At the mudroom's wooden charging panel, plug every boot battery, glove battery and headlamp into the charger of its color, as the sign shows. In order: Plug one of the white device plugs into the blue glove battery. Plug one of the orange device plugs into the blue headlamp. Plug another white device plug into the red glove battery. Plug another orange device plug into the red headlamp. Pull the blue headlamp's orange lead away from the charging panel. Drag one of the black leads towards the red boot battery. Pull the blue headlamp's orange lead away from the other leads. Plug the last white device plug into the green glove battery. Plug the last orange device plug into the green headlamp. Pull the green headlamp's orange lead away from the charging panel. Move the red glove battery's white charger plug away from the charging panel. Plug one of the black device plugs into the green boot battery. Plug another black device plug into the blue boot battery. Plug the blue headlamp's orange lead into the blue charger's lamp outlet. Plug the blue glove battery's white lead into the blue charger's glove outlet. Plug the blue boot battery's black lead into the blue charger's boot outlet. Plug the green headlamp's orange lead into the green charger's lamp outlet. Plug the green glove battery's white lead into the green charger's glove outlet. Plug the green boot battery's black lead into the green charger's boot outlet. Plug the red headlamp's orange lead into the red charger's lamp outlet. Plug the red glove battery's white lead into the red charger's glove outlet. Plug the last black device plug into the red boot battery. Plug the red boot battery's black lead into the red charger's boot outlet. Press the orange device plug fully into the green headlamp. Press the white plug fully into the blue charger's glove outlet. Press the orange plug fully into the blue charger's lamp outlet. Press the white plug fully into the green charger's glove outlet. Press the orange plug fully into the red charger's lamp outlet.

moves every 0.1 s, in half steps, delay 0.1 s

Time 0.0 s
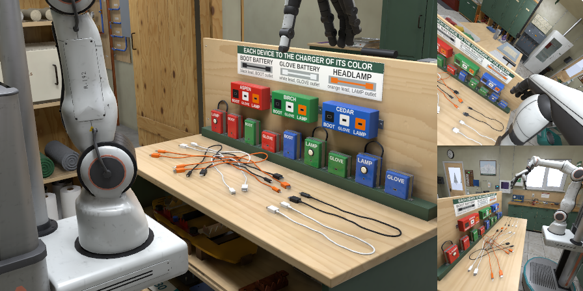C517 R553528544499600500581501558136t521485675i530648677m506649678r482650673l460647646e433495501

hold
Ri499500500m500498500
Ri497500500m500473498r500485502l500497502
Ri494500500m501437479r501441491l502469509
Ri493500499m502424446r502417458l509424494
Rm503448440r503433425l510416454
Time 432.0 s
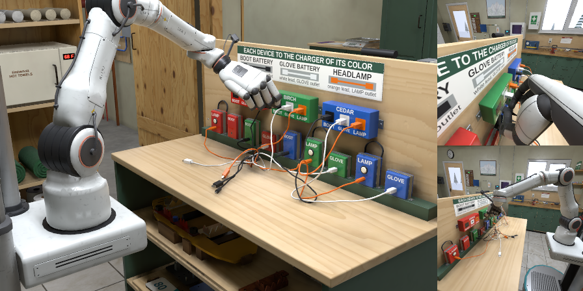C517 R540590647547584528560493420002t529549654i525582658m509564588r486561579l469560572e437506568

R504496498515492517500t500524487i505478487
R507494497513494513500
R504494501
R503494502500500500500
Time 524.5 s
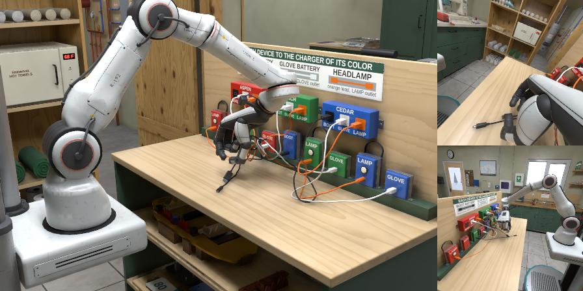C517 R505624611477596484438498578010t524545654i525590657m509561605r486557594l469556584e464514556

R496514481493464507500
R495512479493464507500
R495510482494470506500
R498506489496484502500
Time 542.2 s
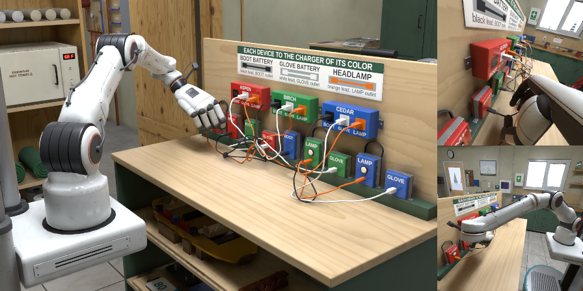C517 R495619690535592517562490422013t524542655i525591657m509562606r486557594l470556585e429535604

R474490475486470493500
R472488474487468494500
R472490474487468494500
R471492471489468495500
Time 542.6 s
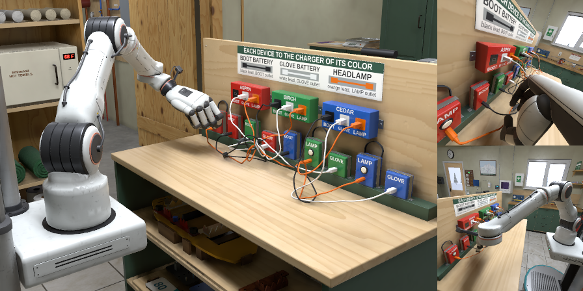C517 R490617685536592516578480441013t524542655i525591657m509562606r486557594l470556585e424524596

R471494471488468497500
R470492473489468498500
R470492473491468496500
R470492470492466497500
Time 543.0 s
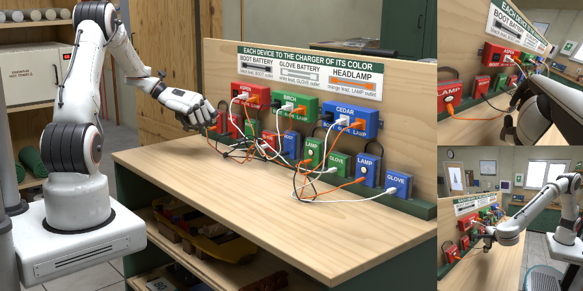C517 R483616680534592518590474464013t524542655i525591657m509562606r486557594l470556585e421514587

R470492470493466500500
R470490470494468501500
R470492470494466501500
R468492469494466501500
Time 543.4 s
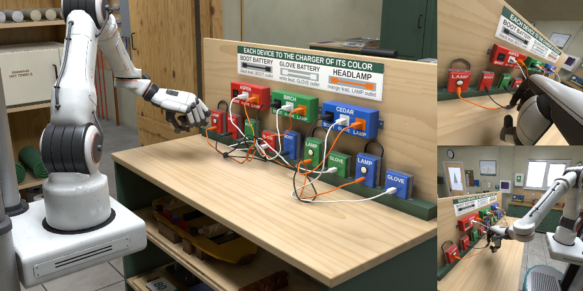C517 R476615674529593521596472490013t524542655i525591657m509562606r486557594l470556585e418506574

R466492468496466502500
R465492469498466503500
R466492468498466503500
R465492467498466503500
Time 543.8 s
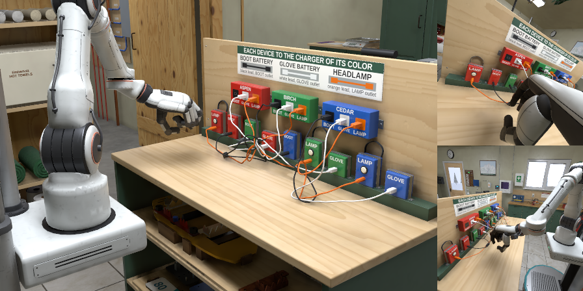C517 R468614668522594526595473516013t524542655i525591657m509562606r486557594l470556585e417499560

R463490465499466504500
R461492464499466504500
R463492465499466504500
R461492464500464507500
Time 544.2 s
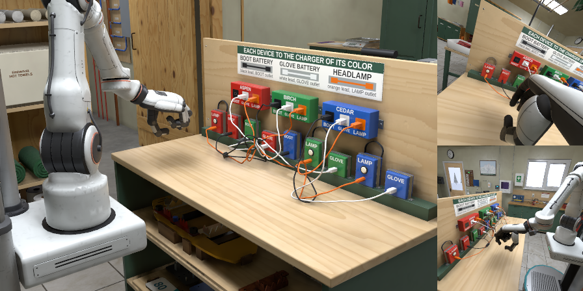C517 R459613661513595529588476540013t524542655i525591657m509562606r486557594l470556585e416495544

R461490462500464507500
R463490455501466506500
R472492452501466506500
R512496457499470509500
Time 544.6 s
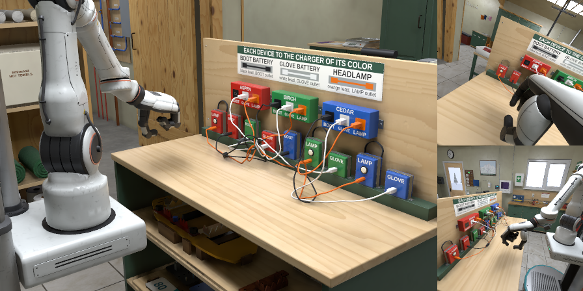C517 R451611652501595532575478562013t524542655i525591657m509562606r486557594l470556585e415494527

R553498471496476509500
R577500501493476510500
R583502527493474510500
R582504536494474508500
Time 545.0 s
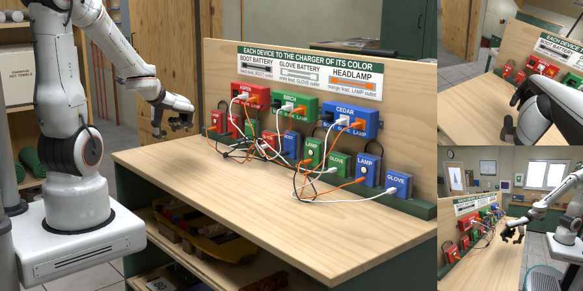C517 R464611652488596527563486577013t524542655i525591657m509562606r486557594l470556585e416494532

R578504528493474507500
R574502509494474506500
R568504488494476506500
R556504475494480506500
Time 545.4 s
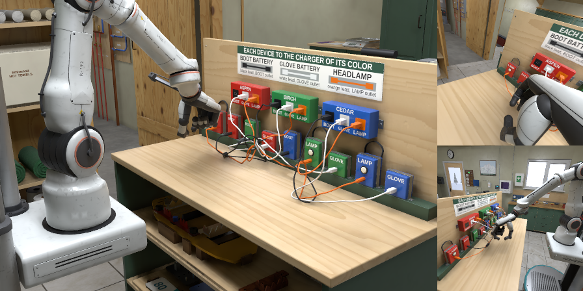C517 R479613653478596518547494588013t524542655i525591657m509562606r486557594l470556585e427496545

R539504471494484506500
R521502480
hold
R498498499500500500500
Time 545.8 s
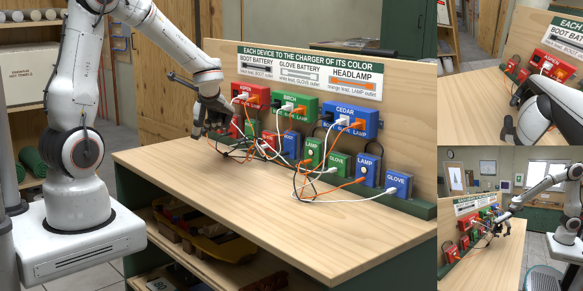C517 R484614649474596513540498592013t524542655i525591657m509562606r486557594l470556585e431497547

R498498499
hold
hold
R515502488503512502500
R529508479506524506500
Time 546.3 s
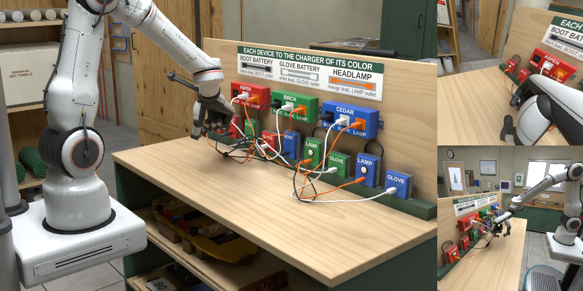C517 R485614649474596514541498591013t524542655i525591657m509562606r486557594l470556585e431497546

R538510472506532509500
R541510475506534506500
R541510475506534506500
R540512474506532506500
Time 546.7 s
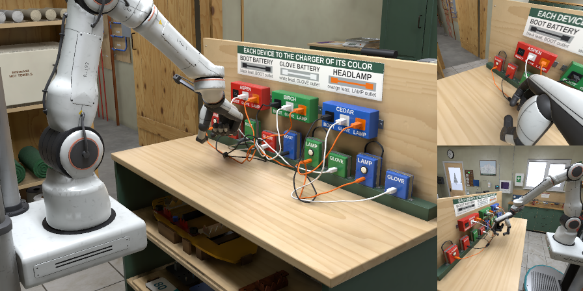C517 R493616645473593524561497579013t524542655i525591657m509562606r486557594l470556585e431497545

R541512472504532508500
R540510474504532505500
R523506484502520504500
R506502494500506500500
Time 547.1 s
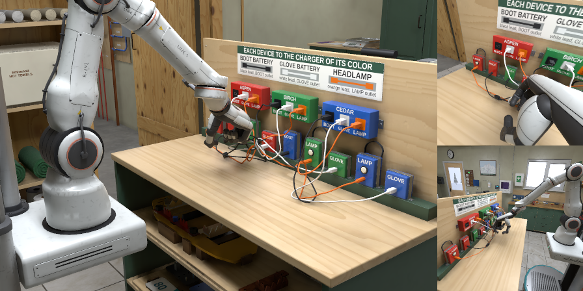C517 R502619640475591534578498563013t524542655i525591657m509562606r486557594l470556585e432497544

R501498498
hold
hold
hold
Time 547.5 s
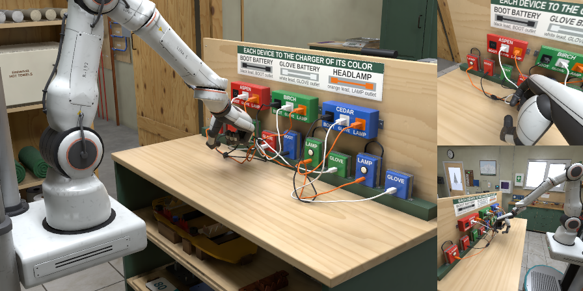C517 R502619640476591533578498562013t524542655i525591657m509562606r486557594l470556585e432497544

hold
hold
R499498502
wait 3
R484502499498504499500t500503500i500498500
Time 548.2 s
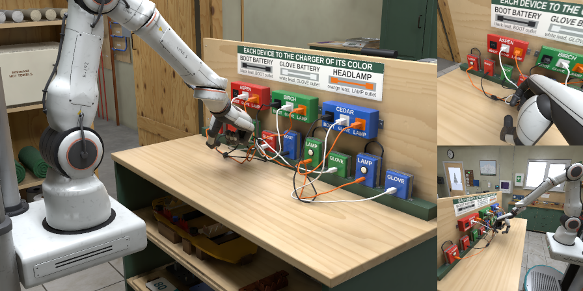C517 R502619640476591533578498562013t524542655i525591657m509562606r486557594l470556585e432497544

R467508502496508495500
R455512513492512490500i500498500
R454518529491512489500
R463524552487514487500
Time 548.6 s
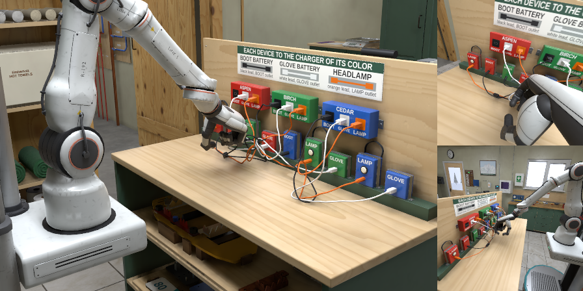C517 R495621642482593531582497557009t524545655i525589657m509562605r486557594l470556585e427496544

R476528568486518486500
R501522573488524482500
R527514567489528481500
R540510558490530483500
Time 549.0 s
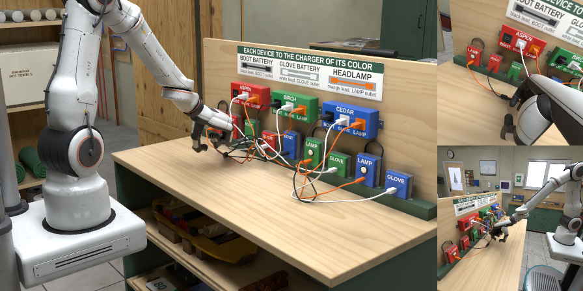C517 R494627656497597523589492544009t524545655i525589657m509562605r486557594l470556585e430500557

R540514551492532487500
R534516542493528488500
R526516532495522489500
R516508516497514493500
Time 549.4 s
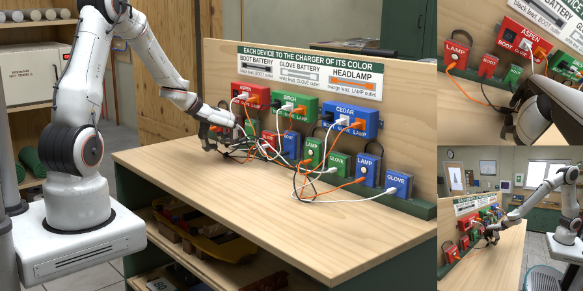C517 R502630666510598515596486525009t524545655i525589657m509562605r486557594l470556585e433506572

R507502504
hold
hold
R508512496t500499500i500499500
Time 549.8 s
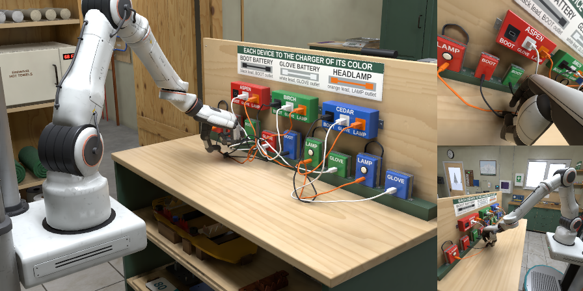C517 R504631668513598514597484521009t524545655i525588657m509562605r486557594l470556585e433507573

R513526492t501502499i501497499m500500498r500500498l500500499
R510522492t500499500i500499500m500501500r499500500l500499500
Rt500501500m500500501r500500501
Ri500501501r500500501
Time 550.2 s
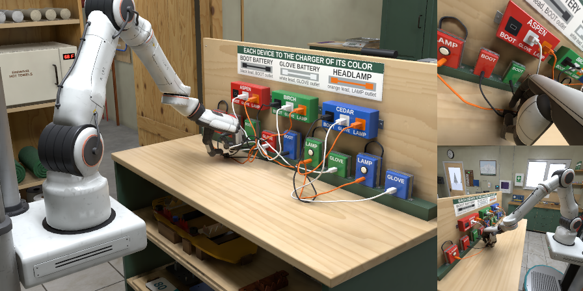C517 R505635667513598514596484521008t525545654i525586656m509562605r486557593l470555584e435509575

Ri500501500
hold
Ri499501500
R502500497502498501500
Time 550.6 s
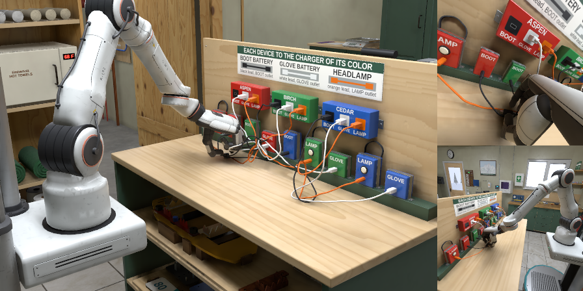C517 R505635667513598514596484521007t525546654i525587656m509561606r486557594l470555585e435509575

R505510489504494505500
R508518481508488510500
R506514484
hold
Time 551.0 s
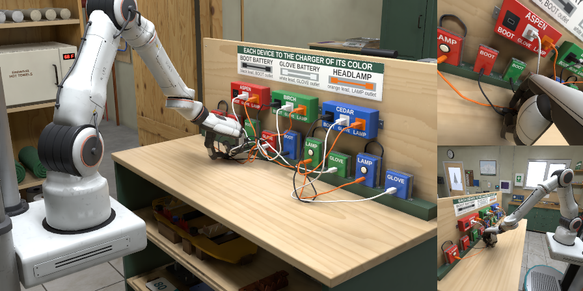C517 R506638665508598519596487526007t524546654i525588657m509561606r486557594l470555585e437508573

R499500497502500501500
R499500497
hold
hold
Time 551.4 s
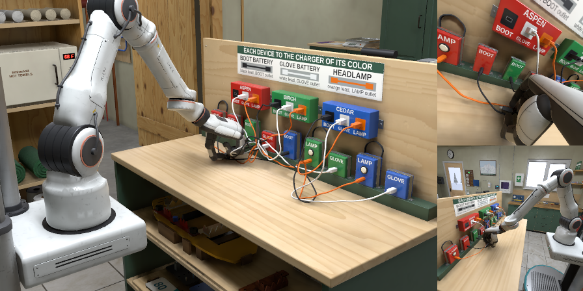C517 R506638665508598519596487526007t524546654i525588657m509561606r486557594l470555585e437508573

hold
hold
R501500496
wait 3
R499500497
Rt500503500i500498500
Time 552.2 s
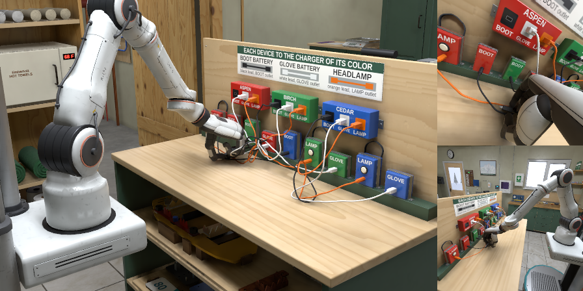C517 R506638665508598519596487526007t524546654i525588657m509561606r486557594l470555585e437508573

Rt500505500i501495500
hold
Rt500503500i501495500
Rt500502500i500499500
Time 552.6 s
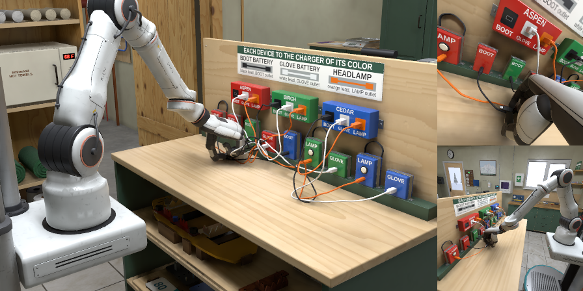C517 R506639665508598519596487526001t525550655i526583657m509561606r486557594l470555585e437508573

Rt500498500
Rt500501499i500496498m500500499r500500499l500501499
Rt501505498i501493497m500500496r500500496l501501496
Rt501507497i501492497m500499495r500500496
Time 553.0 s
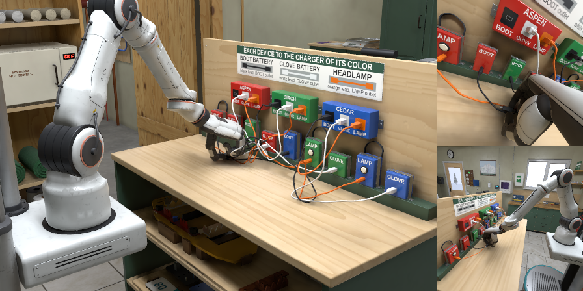C517 R506639665508598519596487526000t524550654i526581656m509561604r486557592l470556583e437508573

Rt501507497i501493497m500500495r500500496l501501496
Rt501507497i501493497m500500495r500500496l501501496
Rm500500495r500500496
Rm500500496r500501496l500501497
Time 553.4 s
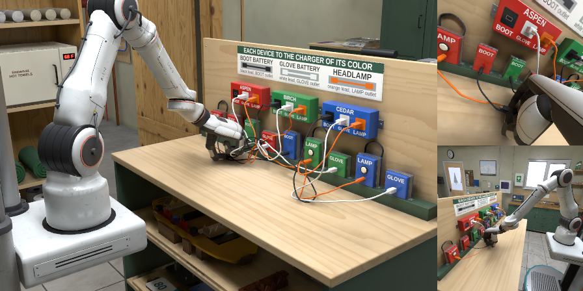C517 R506639665508598519596487526000t525551654i526580656m509561597r486557587l470557578e437508573

Rt501508497i502492497m500500496r500501496l500501497
R498490499t501509496m500500496r500501496l500501497
R496478499m500501496r499501496l500501497
R488462499t501510496i501491496m500501497l500501497
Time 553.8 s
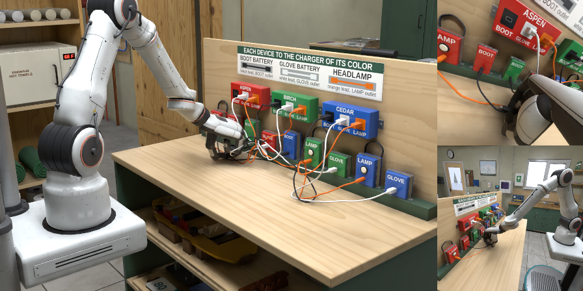C517 R506637665508598519596487526000t525551655i527580657m509562592r486558582l469558574e436507572

R485454497m500502498r499502498
R488466497m500502498
Rr500502499
Rr500502499
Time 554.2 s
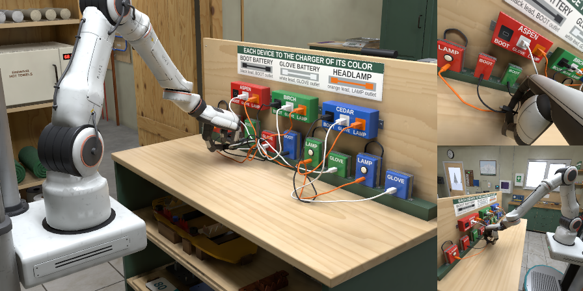C517 R504631665508598519596487526000t525551655i526580657m509564589r486560580l469559572e434505568

hold
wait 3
R501496498
hold
hold
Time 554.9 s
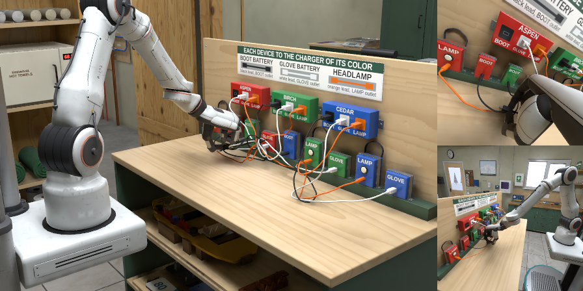C517 R504630665507598519596488526000t525551655i526580657m509564589r486561579l469559572e434505568

hold
R485490490504498501500t501511495i502490495
R471480483508498503500
R455466477514498505500
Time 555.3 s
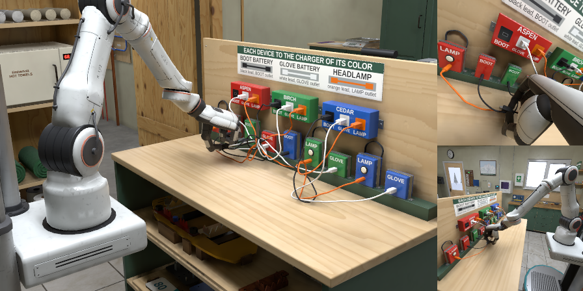C517 R501629664507597522596488526000t525551655i526580657m509564589r486561579l469559572e432503565

R448460477517498504500
R453462480514498505500
R465470484511498505500
R483484489
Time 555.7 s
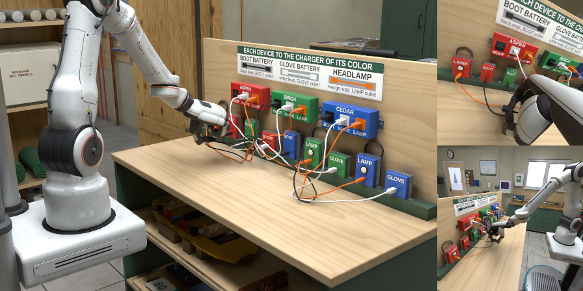C517 R491621661504594533596487526000t525552654i526580657m509564589r486561579l469559572e426498555

Ri502489494
hold
hold
R491492496503512509500t501513495i502486493m500500501l500500501
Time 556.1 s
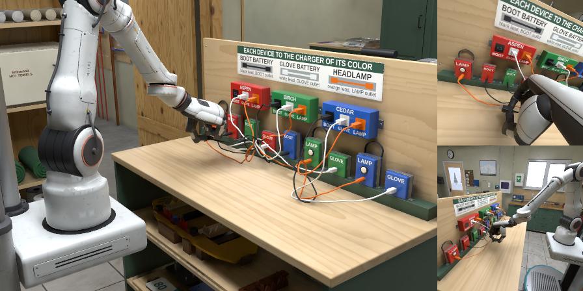C517 R491620660503594533596488526000t525552654i527580657m509564589r486561579l469559572e426498554

R481486492508524517500t503521489i504479487m500499502r500500501
R475484490508528520500t504527485i505473482
R475486490507526522500i506473482m499500500
R479484495508526524500t504527485m500501499r500500499
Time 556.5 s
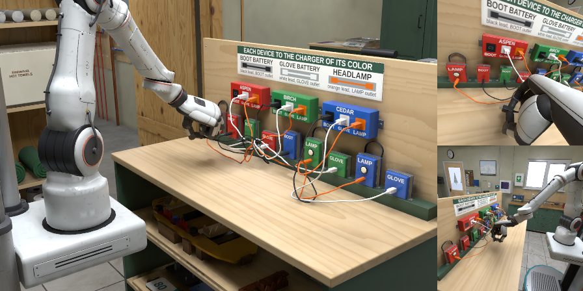C517 R486618659497592539600500507000t524553654i526580657m509563590r486561580l469559573e423497551

R481482499507524526500l501500499
R483482500507524526500
R486480503508524524500
R488480504507522526500
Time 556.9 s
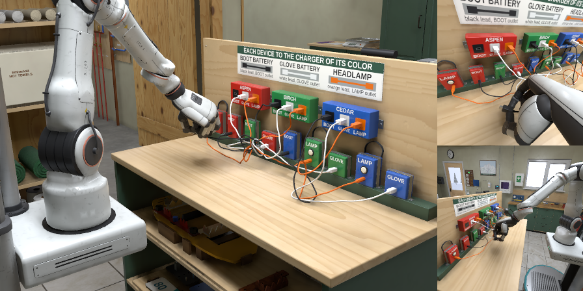C517 R482614660488588546598519488000t524553654i526580657m509564590r486561579l469559572e423497549

R489480505508522527500
R489482505508520527500
R491482506510520528500
R494482506510520528500
